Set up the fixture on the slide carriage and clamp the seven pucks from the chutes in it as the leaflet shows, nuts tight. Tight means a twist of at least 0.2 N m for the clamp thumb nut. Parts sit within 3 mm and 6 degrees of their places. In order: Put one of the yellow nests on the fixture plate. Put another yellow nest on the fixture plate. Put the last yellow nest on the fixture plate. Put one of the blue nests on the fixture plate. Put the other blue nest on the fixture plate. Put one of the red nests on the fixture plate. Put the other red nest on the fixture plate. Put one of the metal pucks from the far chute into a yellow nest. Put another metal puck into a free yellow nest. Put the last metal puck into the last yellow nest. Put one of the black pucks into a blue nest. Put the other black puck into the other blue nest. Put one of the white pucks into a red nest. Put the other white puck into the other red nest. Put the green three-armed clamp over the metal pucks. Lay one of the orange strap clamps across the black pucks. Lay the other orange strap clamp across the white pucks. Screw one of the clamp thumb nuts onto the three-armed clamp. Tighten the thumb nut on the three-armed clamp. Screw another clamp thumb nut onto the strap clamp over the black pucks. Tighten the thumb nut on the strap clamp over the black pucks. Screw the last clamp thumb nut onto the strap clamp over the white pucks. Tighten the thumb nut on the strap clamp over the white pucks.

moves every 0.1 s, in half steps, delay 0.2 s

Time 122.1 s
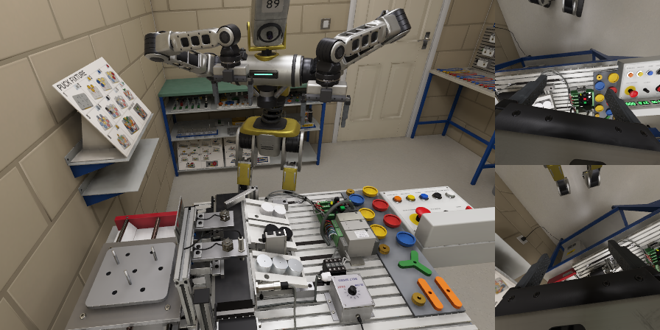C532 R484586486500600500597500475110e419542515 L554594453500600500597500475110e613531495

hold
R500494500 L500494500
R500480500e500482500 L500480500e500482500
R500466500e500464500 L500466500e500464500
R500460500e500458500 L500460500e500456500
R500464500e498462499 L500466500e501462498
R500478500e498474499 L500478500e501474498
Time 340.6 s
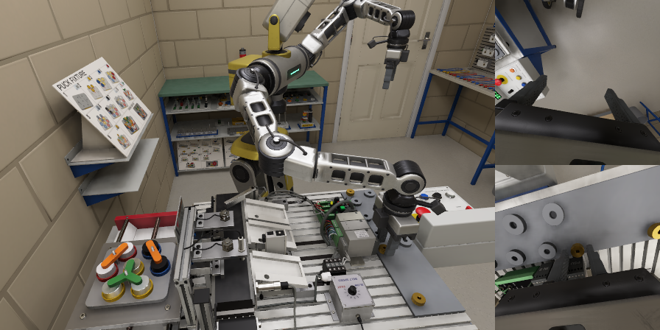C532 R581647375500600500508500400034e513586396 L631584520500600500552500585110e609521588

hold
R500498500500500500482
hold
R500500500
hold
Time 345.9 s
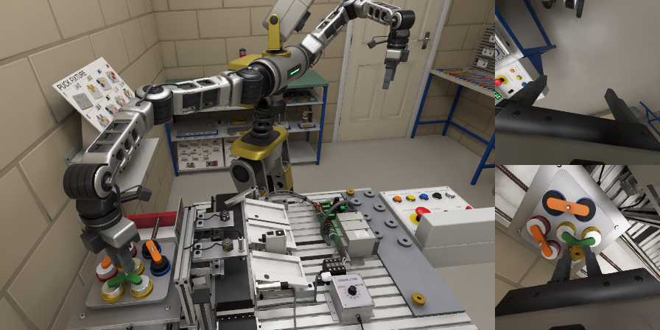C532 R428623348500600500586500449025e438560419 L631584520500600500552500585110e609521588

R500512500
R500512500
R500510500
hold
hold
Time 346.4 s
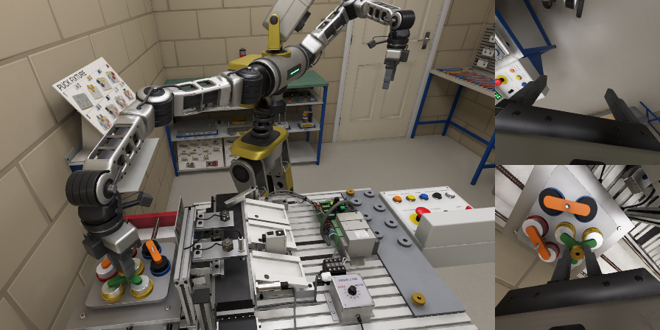C532 R428626348500600500586500449025e439561418 L631584520500600500552500585110e609521588

R500504500500548500500e498506499
R500504500500594500500
R500504500500612500500
R500504500500614500500
R501504498500614500500e501502498
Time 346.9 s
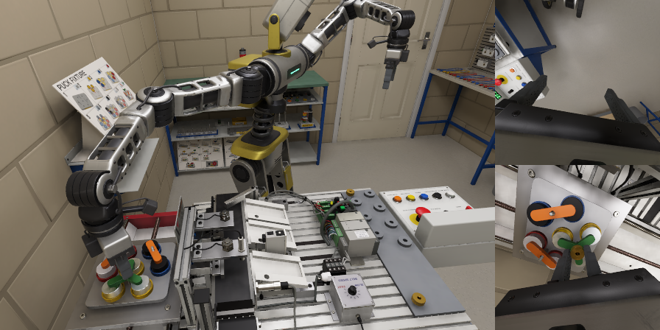C532 R428627348500600500556500417025e439561418 L631584520500600500552500585110e609521588

R501504498500614500500
R501504498500614500500
R500504500500614500500
R501504498500614500500
R501502498500614500500e501500498
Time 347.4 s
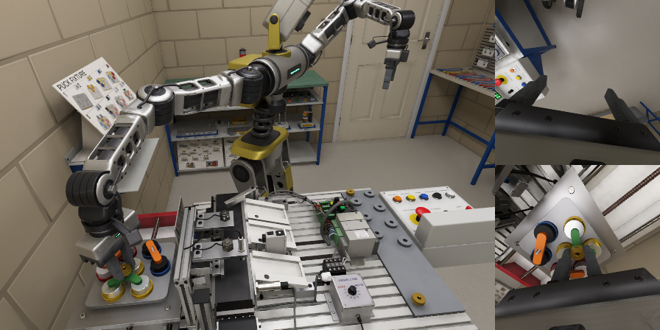C532 R428627348500600500454500411025e439560418 L631584520500600500552500585110e609521588

R501502498500614500500
R501502498500614500500
R501502498500614500500
R501502498500614500500e502496501
R501502498500614500500
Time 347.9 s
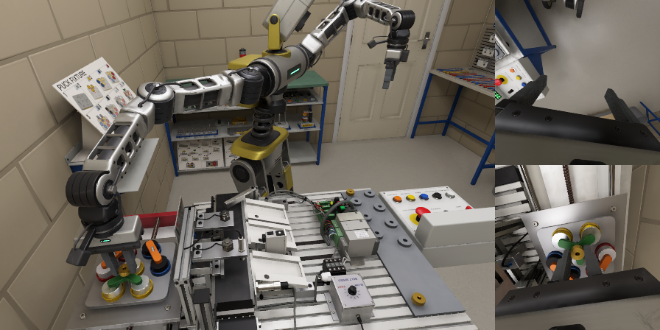C532 R428627348500600500400500498025e440559418 L631584520500600500552500585110e609521588

R501502498500614500500
R501502498500612500500e502496501
R501502498500612500500
R500502500500614500500
R500502500500614500500
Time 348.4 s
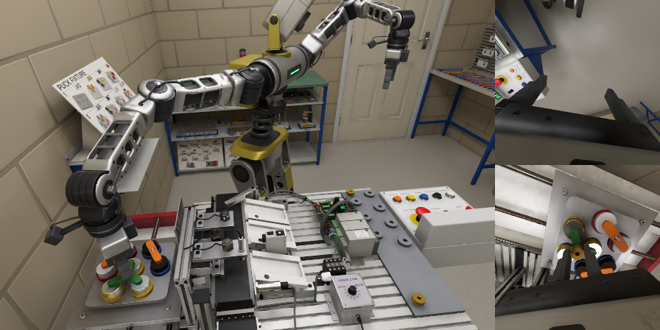C532 R428627348500600500450500587025e440557417 L631584520500600500552500585110e609521588

R500502500500612500500e501496498
R500502500500612500500
R500502500500614500500
R500502500500614500500e502496496
R500502500500612500500
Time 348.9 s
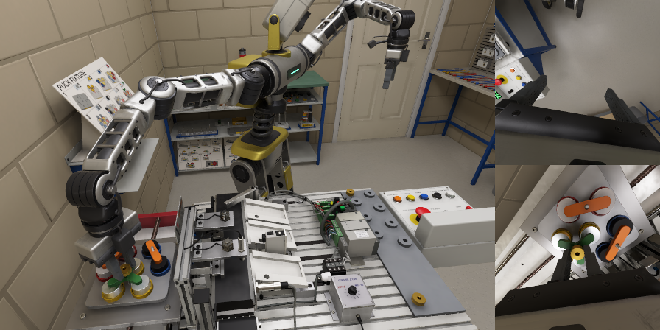C532 R428627348500600500552500585025e441555417 L631584520500600500552500585110e609521588

R500502500500604500510
R500502500500566500507
R500500500500524500500
R498500499
R498500499500492500500
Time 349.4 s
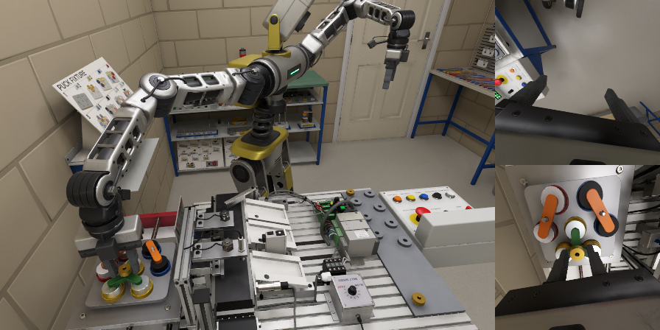C532 R428627348500600500598500520032e442553416 L631584520500600500552500585110e609521588

R500500500500450500500
R500500500500408500500e494512504
R500500500500388500500
R500500500500386500500
R500500500500386500500
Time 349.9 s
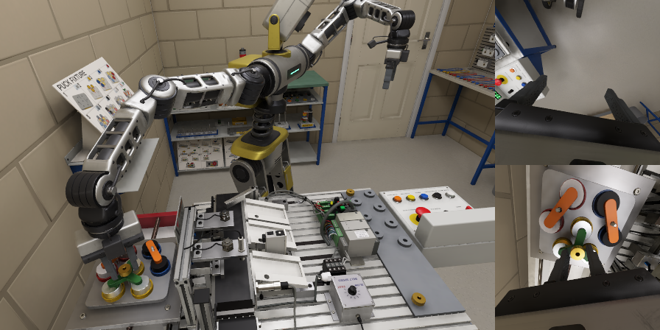C532 R428627348500600500585500553032e441554416 L631584520500600500552500585110e609521588

R500500500500384500500
R500500500500384500500e496510503
R500500500500384500500
R500500500500384500500
R500500500500386500500
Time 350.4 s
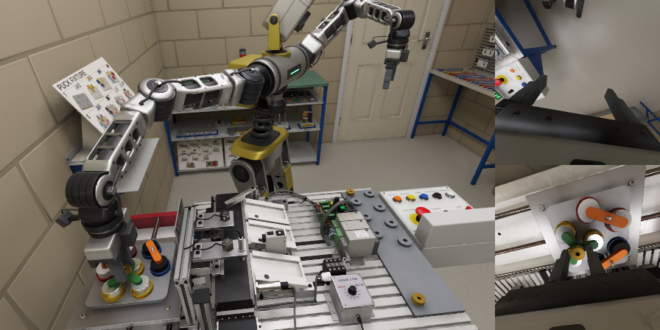C532 R428627348500600500482500598032e441556417 L631584520500600500552500585110e609521588

R500500500500386500500e496510503
R500500500500384500500
R500500500498384499500
R500500500498384499500
R500500500500386500500e498508504
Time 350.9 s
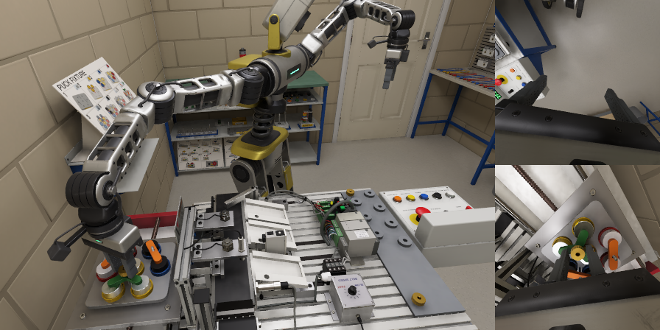C532 R428627348500600500404500529032e440558417 L631584520500600500552500585110e609521588

R500500500500386500500
R500500500500384500500
R497500501500384500500
R500500500500386500500e497510501
R500500500500386500500
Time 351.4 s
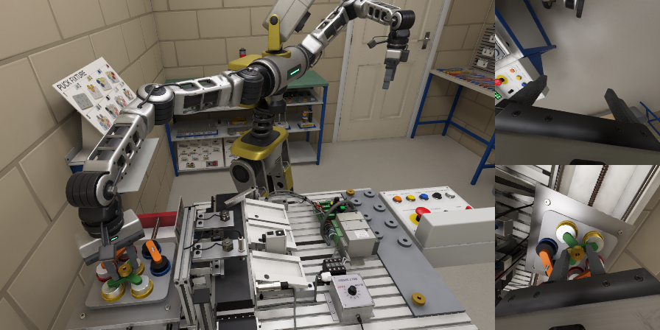C532 R428627348500600500430500429032e440559418 L631584520500600500552500585110e609521588

R500500500500384500500
R500500500500384500500
R500500500500384500500
R500500500500384500500e497512501
R500500500500386500500
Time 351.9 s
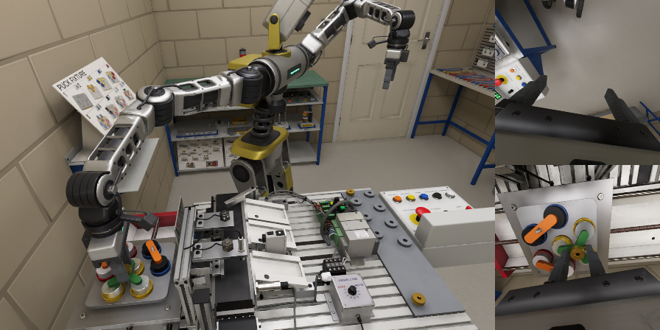C532 R428627348500600500531500405032e439561418 L631584520500600500552500585110e609521588

R500500500500394500483
R500500500500432500500
hold
hold
hold
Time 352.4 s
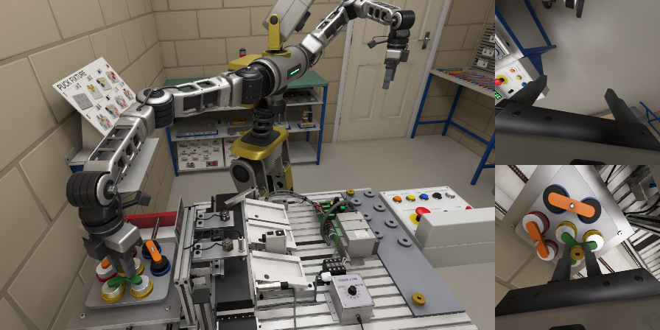C532 R428627348500600500591500460024e439562419 L631584520500600500552500585110e609521588

hold
R500500500500548500500
R500500500500596500500
R500500500500614500500e500500500
R500500500500616500500
R500500500500616500500
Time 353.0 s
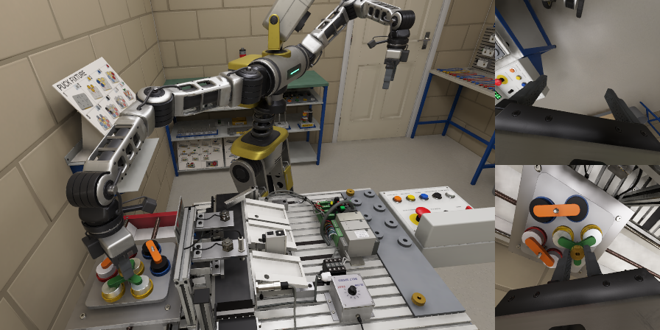C532 R428627348500600500564500423024e439561418 L631584520500600500552500585110e609521588

R500500500500614500500
R501500498500614500500e502498501
R501500498500616500500
R501500498500616500500
R501500498500616500500
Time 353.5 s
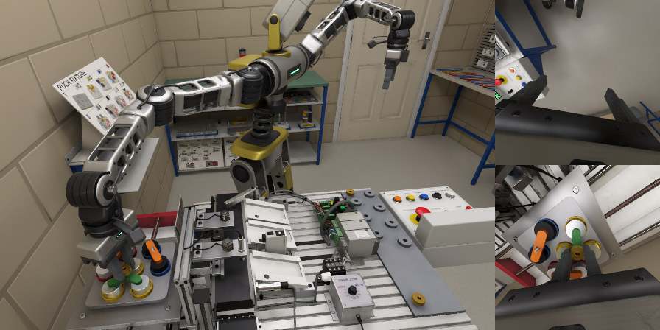C532 R428627348500600500461500408024e439560418 L631584520500600500552500585110e609521588

R501500498500616500500e501500498
R501500498500614500500
R501500498500614500500
R501500498500616500500
R501500498500616500500e502496501
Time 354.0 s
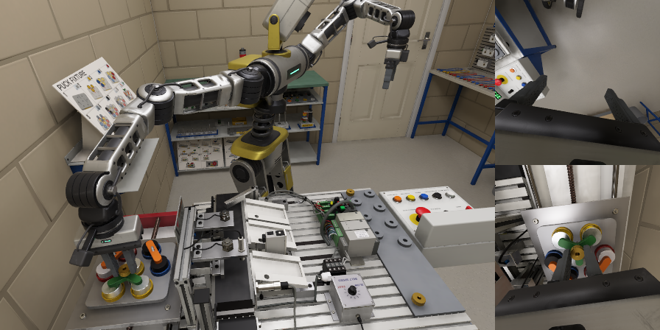C532 R428627348500600500400500492024e440559418 L631584520500600500552500585110e609521588

R501500498500616500500
R501500498500616500500
R501500498499614502500
R501500498500614500500e501496503
R500500500500616500500
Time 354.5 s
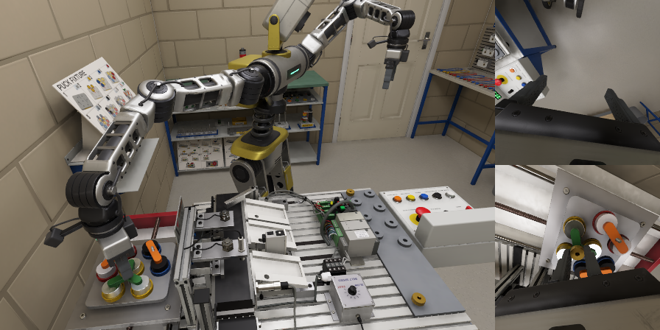C532 R428627348500600500438500578024e440557417 L631584520500600500552500585110e609521588

R500500500500616500500
R500500500500616500500
R500500500500616500500e502496496
R500500500500614500500
R500500500500614500500
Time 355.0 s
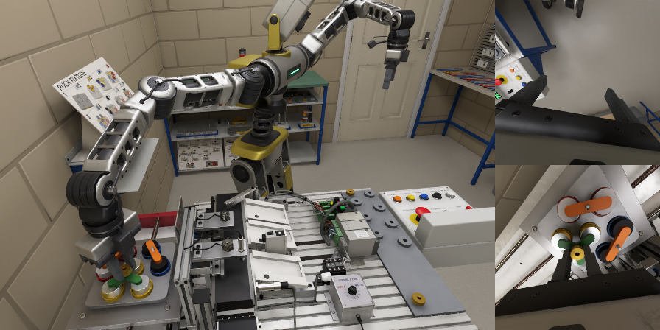C532 R428627348500600500541500591024e441555417 L631584520500600500552500585110e609521588

R500500500500608500510
R500500500500568500508
hold
hold
R500500500500492500500e496506503
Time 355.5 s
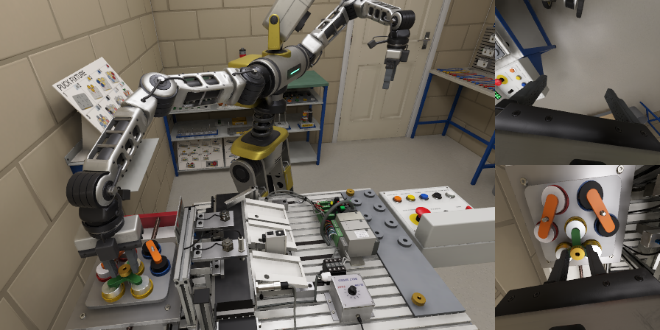C532 R428627348500600500598500520032e442553416 L631584520500600500552500585110e609521588

R500500500500452500500e494512504
R500500500500408500500
R500500500500388500500
R500500500500386500500
R500500500500384500500
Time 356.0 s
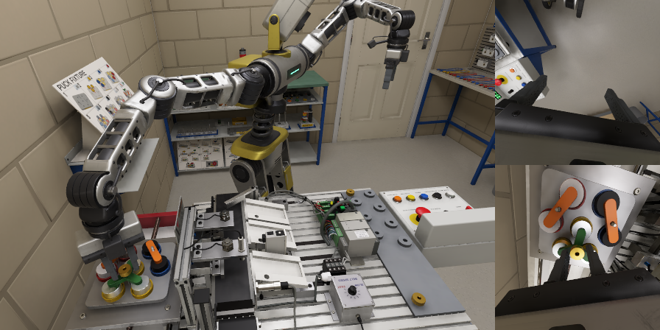C532 R428627348500600500579500562032e441555417 L631584520500600500552500585110e609521588

R498500499500384500500e497510501
R498500499500384500500
R500500500500386500500
R500500500499386502500e495508506
R500500500499384502500
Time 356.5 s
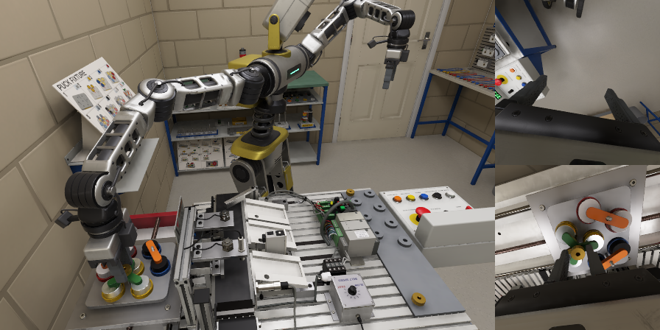C532 R428627348500600500482500598032e441556417 L631584520500600500552500585110e609521588

R500500500500384500500
R500500500500384500500
R500500500500386500500e496510503
R500500500500386500500
R500500500500384500500
